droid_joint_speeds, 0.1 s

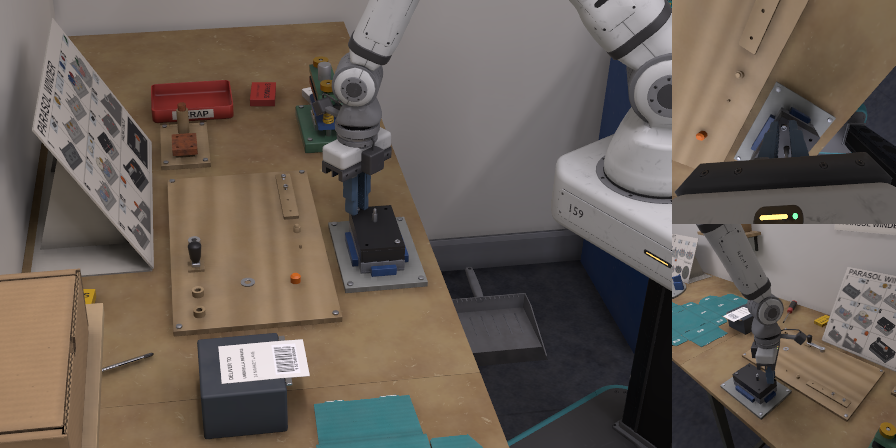R joints 47 39 119 -1 22 -144, 367 -330 60, -1 0 -100, -99 -14 1, 14. Torso joints 525. Base. Camera 1316 889 1020, -50 -67 -54, -80 60 0

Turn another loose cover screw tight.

[0.03, 0.01, -0.01, 0.14, 0.02, -1.29, 0.87, 0.000, 0.000, 0.000, 0.00]
